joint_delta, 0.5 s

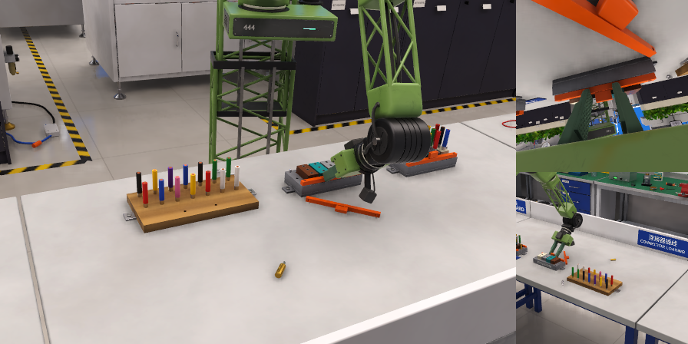R joints -6 70 78 -9 79 -6, 831 42 40, -70 -22 -68, 30 -95 0, 34. Torso joints 815. Base. Camera 1832 -333 583, -87 17 -46, 16 98 6

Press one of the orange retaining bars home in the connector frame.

R502490506505497506501 B500500500
